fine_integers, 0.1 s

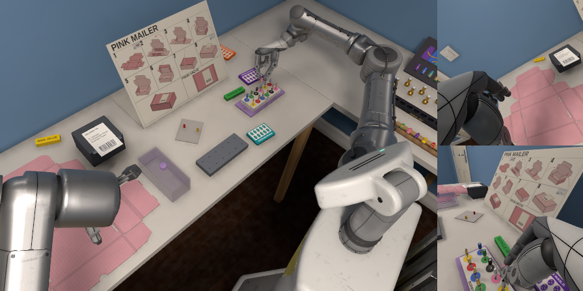R 547 -576 75, -20 51 -84, 89 45 6, 0, tips 17 40 134, 18 60 135, 7 48 68, -11 46 60. L 509 280 335, 0 0 -100, -100 0 0, 104, tips 9 10 133, 25 -112 135, 6 -113 135, -11 -113 131. Camera 143 417 977, 30 -54 -78, -82 -56 7
54717,-57648,7490,-13693,-22603,-4718,0,1689,4044,13400,1757,5992,13533,724,4829,6814,-1099,4648,5983,50912,28049,33457,-22216,22209,45,10370,877,993,13309,2491,-11245,13485,649,-11258,13531,-1138,-11322,13130

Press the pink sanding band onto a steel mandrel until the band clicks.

54777,-57544,7558,-13692,-22603,-4707,0,1786,4824,13199,1885,5188,13253,721,4825,6796,-1097,4652,5976,50920,28041,33459,-22219,22203,17,10370,877,993,13309,2492,-11245,13485,649,-11258,13531,-1139,-11322,13130
